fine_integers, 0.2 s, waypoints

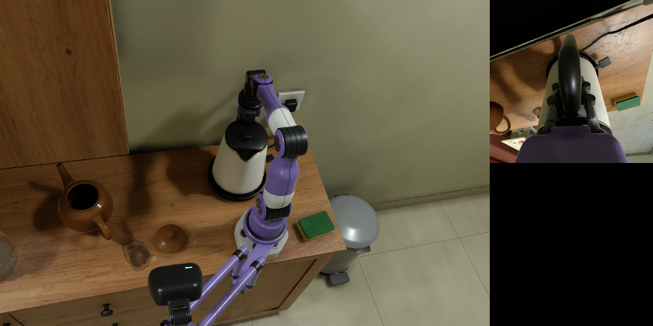R 198 -192 168, 1 -1 -100, -87 -50 0, 20. Camera -89 544 1165, 18 -53 -83, -84 -52 14
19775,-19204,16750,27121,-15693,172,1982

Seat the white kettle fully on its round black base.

19766,-19105,16650,27178,-15714,35,5619
